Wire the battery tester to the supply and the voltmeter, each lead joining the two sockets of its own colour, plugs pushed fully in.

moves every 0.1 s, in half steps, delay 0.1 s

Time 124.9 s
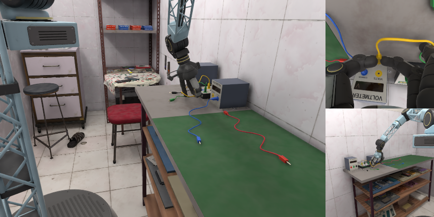C522 R546586512539592502479507597004t500483657i530594676m500511660r470594676e506444426

R512500501t500512494i500499501m500480488r500500501e498476526
R508500503t500508496i500498501m500485491r500498501e499482522
Rt500506498m500489494
R500498500r500499500
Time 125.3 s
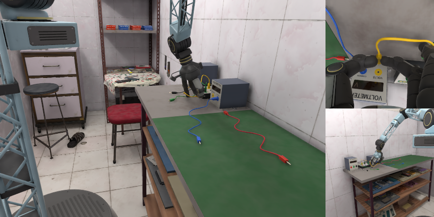C522 R548586512540592502478507597004t500483657i530593677m500511661r470593677e506438432

Ri500501500
Rr500502500
hold
hold
Ri500513493r500513493
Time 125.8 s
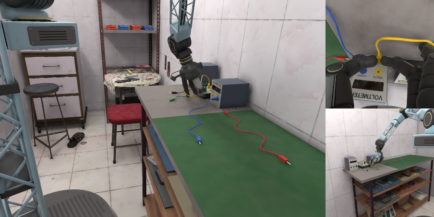C522 R548586512540592502478507597005t500483658i530594677m500511661r470595677e506438433

hold
Ri500513493r500513493
Ri500512492r500512492
Ri500512492r500512491
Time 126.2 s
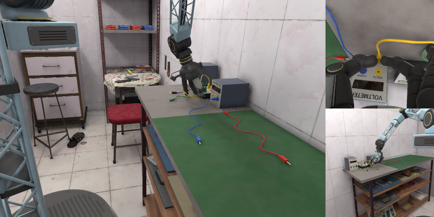C522 R548586512540592502478507597005t500483658i530608669m500511661r470609669e506438433

Ri500512491r500512491
Ri500510492r500511491
Ri500508493r500508493
hold
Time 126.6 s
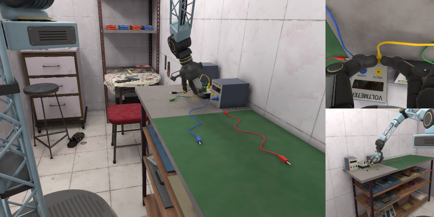C522 R548586512540592502478507597005t500483658i530621659m500511661r470623658e506438433

hold
hold
R504500501e499490512
R510500503e498480529
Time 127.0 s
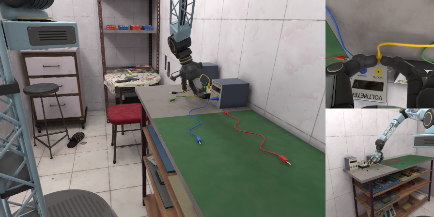C522 R548586512540592502478507597005t500483658i530625656m500511661r470626655e506438433

R524500505494498501500e499474552
R535498506490498500500e496460582
R537498508e491456591
R531496508496500499500e490462580
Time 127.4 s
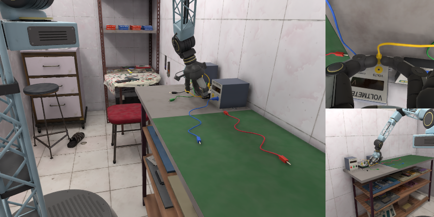C522 R554586513540592499477511597005t500483658i530625656m500511661r470626655e505432444

R522498504e491474561
R518498503e492480547
R513500502e494486535
R508498503e494488525
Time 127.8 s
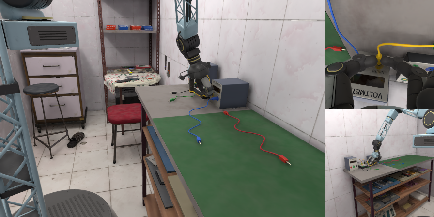C522 R558586515540592498477512597005t500483658i530625656m500511661r470626655e503426458

Re495492516
hold
hold
R506500499e500498507
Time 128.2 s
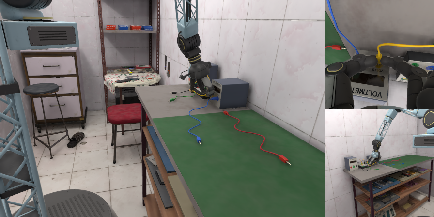C522 R559586515540592498477512597005t500483658i530625656m500511661r470626655e502424462

R512500501e498496516
R513500502e496496519
R512502501e496496519
R509500502e496494522
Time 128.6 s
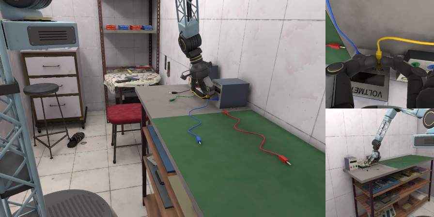C522 R561586515540592498477512596004t500483658i530625656m500511660r470626655e502424464

R508498503e495492524
R506500502e496496519
R507502500e497498518
R508500499e497496518
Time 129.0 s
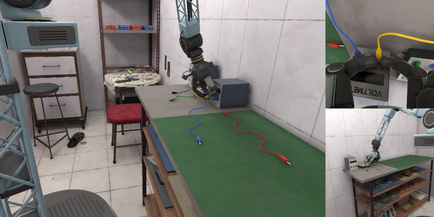C522 R562586516540592498477512597004t500483659i530625656m500510660r470626655e500422469

R507498500e494494518
R506498499e495496516
R506500499e498498513
hold
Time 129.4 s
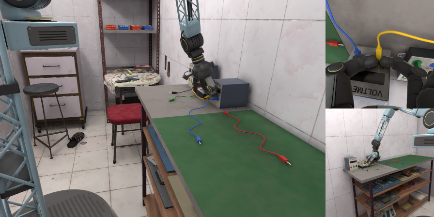C522 R563586516540592498477512596004t500483659i530625656m500510660r470626655e499422472

hold
hold
hold
hold
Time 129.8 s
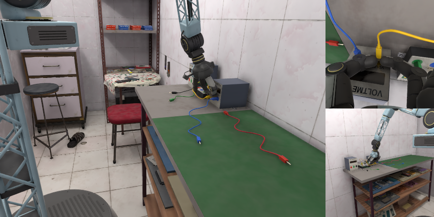C522 R563586516540592498476512596004t500483659i530625656m500510660r470626655e499421473

hold
hold
hold
hold
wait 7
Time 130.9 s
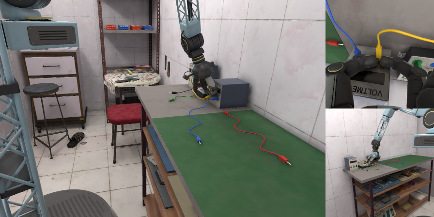C522 R563586516540592498476512596004t500483659i530625656m500510660r470626655e499421473

hold
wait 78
R498500499
R493500500
R487500498
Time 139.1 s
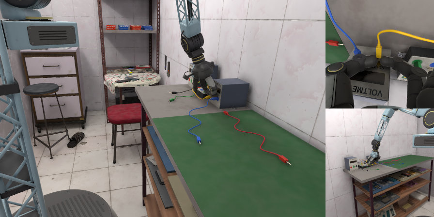C522 R563586516540592498477512596004t500483659i530625656m500510660r470626655e499421473

R481500496
R470502493503500500500e492488504
R461502488506500499500e493486492
R449500484510498500500e501490448
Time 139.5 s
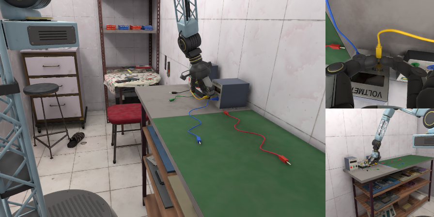C522 R559586515540592499477511597004t500483659i530625656m500510660r470626655e498420473

R443498479517498500500e507494415
R439502474523498500500e506500402
R438506476524496501500e505508396
R438510476522496501500e505516396
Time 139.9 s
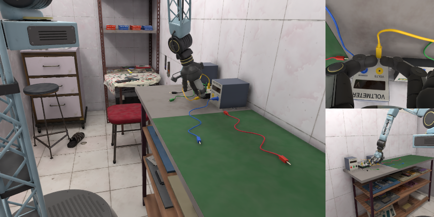C522 R547586511540591509476501597004t500483659i530625656m500510660r470626655e499418459

R446514475514498501500e507524415
R458522479507498500500e509530442
R480528490e512532471
R501530498e513532490
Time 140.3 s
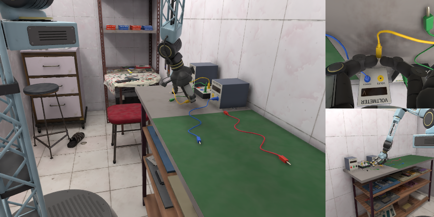C522 R536589506539590520474490596004t500483659i530625656m500510660r470626655e501423442

R510526500e511526498
R510518500e509522502
R506512502e506510502
Re504510501
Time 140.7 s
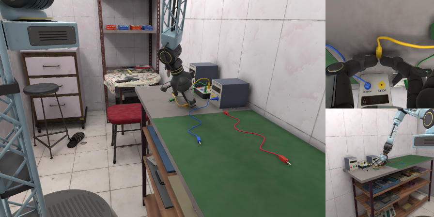C522 R537595506539590520474490596004t500483658i530625656m500511660r470626655e503428441

R502508501
Ri500501499
R500506500
hold
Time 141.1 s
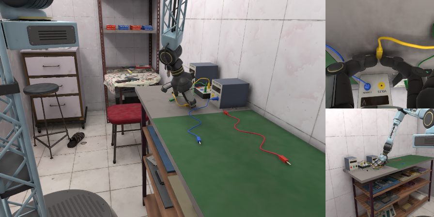C522 R537595506539590520474490596004t500483658i530626656m500511660r470626655e504429441

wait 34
R500502500t500500499i500499501m500504500r500499502
R500500500t500497499m500509500
Rt500492500m500514500
R500498500t500492500m500511501
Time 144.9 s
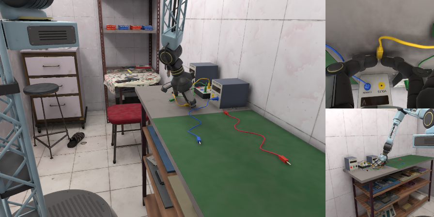C522 R537595506539590520474490596008t500483658i530625656m500514659r470625656e504429441

R500488497t500495500i500500501m500504500
R502476491m500499500
R505458474
R508442456
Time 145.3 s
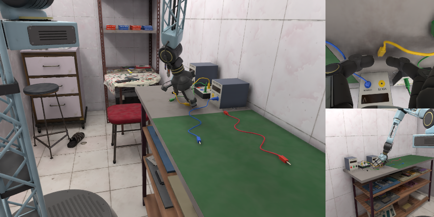C522 R538592505539590520474490596024t500476657i530625656m500523660r470625657e502426441

R509434442502506501500
R504436438501512506500t500501500e454430481
R497460458499528512500e467440528
R488484483498544516500e481454578
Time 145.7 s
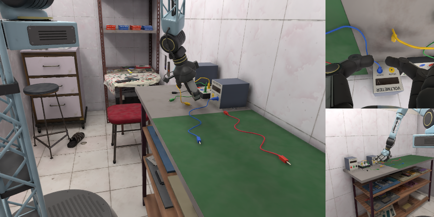C522 R539579493539590519478489597023t500476658i530625657m500522660r470625657e494411436

R486498499498550519500e487464603
R487498500498550519500e484468611
R490496500501542516500e483474600
R492498501502534511500e483482585
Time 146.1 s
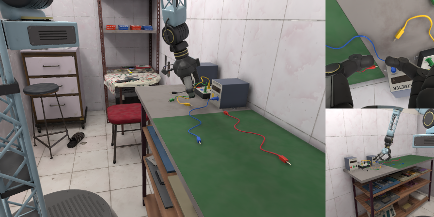C522 R536577491531595507514489598022t500476657i530625657m500522660r470625657e490403452

R492500501502530511500e483486585
R493500500502528511500
R495498504501524508500e490494550
R495500504502522507500
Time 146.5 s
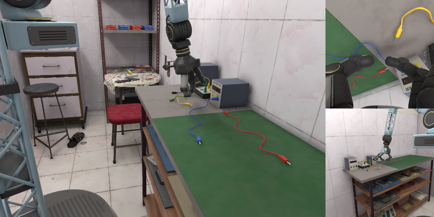C522 R535577490524597502538489592022t500476657i530625657m500522660r470625657e486400470

R492502497504520508500
R494500498505520506500
R490500503505526506500
R488500506509538512500
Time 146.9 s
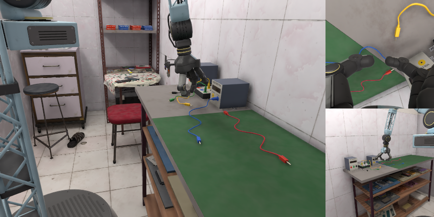C522 R534577490519598501552489585022t500476657i530625657m500522660r470625657e487400465

R489500502512548514500
R487500500515552514500
R487500508516552512500e505508456
R487500510517550510500e502506467
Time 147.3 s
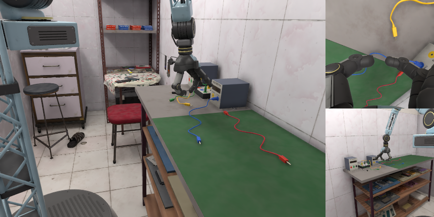C522 R531577491511599504578489562022t500476657i530625657m500522660r470625657e490403453

R490502507518550506500e500504473
R489502504519552504500e498500479
R488500509519552504500
R490502510519550502500
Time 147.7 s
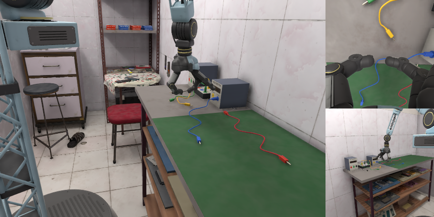C522 R528577493508599513596489525022t500476657i530625657m500522660r470625657e490403448

R494502511518550499500
R493502512520552497500
R495502514518552496500
R495504514518550493500
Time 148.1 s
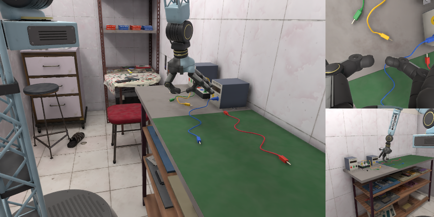C522 R527577496515596523598489485022t500476657i530625657m500522660r470625657e489401452

R499504514517550490500e491496591
R500504513517552490500e492500594
R503502512516548489500e492506584
R504502508511542488500e493510572
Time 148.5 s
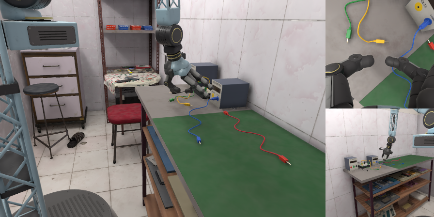C522 R527578499529592527584489447022t500476657i530625657m500522660r470625657e487401469

R504504505507536490500e493512572
R504504505504532491500e488514586
R504504505504524491500e481516598
R504502505503518492500e476518602
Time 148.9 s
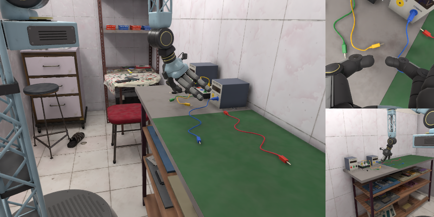C522 R528579500542587524565489425022t500476657i530625657m500522660r470625657e485403485

R502502504502518494500e469520604
R502502504502518494500e465524609
R502502504500518493500e460530613
R503502502500516493500e453536615
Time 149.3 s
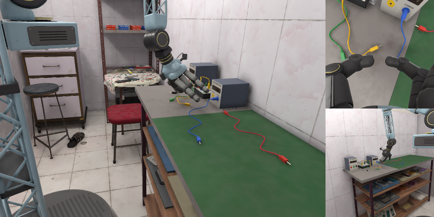C522 R529579501549585520553489416022t500476657i530625657m500522660r470625657e479407505

R503502502500516493500e447544617
R505500504500516493500e441548615
R505502504500518493500e436556615
R505502504500518493500e431564611
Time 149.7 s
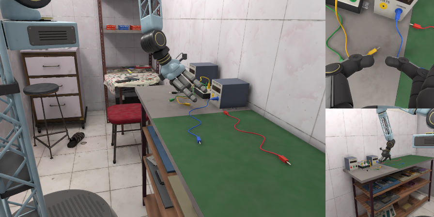C522 R530579501555582515542488410022t500476657i530625657m500522660r470625657e468415528

R506504502500516493500e429568607
R506502502500516493500e427572597
R508504503499512494500e438566576
R508508503499508494500e457554553
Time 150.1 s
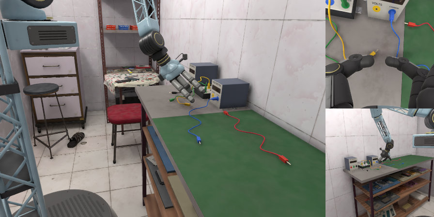C522 R531580502560580509530488405022t500476657i530625657m500522660r470625657e454428549

R506508502500506497500e474534531
R503504500
hold
hold
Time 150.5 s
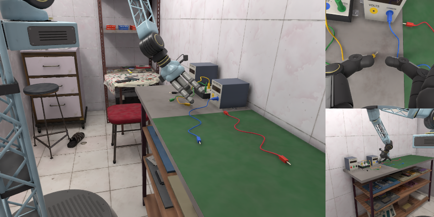C522 R532581502561579507526488404022t500476657i530625657m500522660r470625657e448435556

R500510503500506500500e480526523
R499516504500516500500e452552547
R500520510498532499500e424566561
R500518513498548499500e416554555
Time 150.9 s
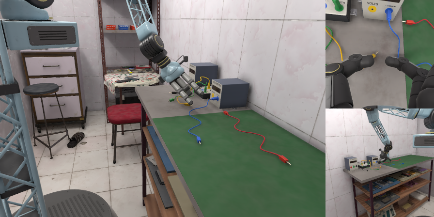C522 R532583503562579503521488403022t500476657i530625657m500522660r470625657e443441561

R501518516500554497500e435530536
R499518514498556499500e462508517
R499522514498556499500e486498505
R499522514498554499500e509490494
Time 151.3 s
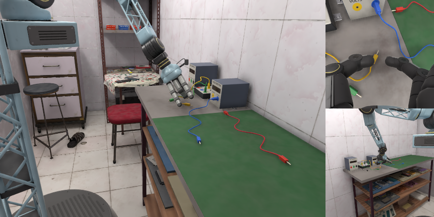C522 R532587505559578480483488402022t500476657i530625657m500522660r470625657e430448568

R499528512499540502500e522500491
R501532506499524502500
R502532501500512500500
R502526501
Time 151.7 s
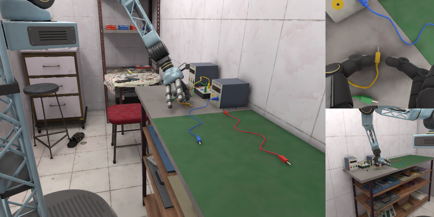C522 R532593507550578463455487412022t500476657i530625657m500522660r470625657e433448567

R500518500
R500510500
Rt500499501
hold
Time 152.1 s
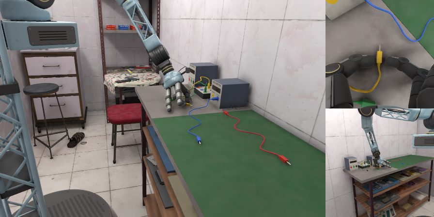C522 R532597507550578462453488413021t500477657i530625657m500522660r470625657e434452568

Rt500499502
hold
Rt500500502m500499501
R500506497t500503501m500495500
R499506494t500504501m500495500
Rm500495500
R499506494m500495500
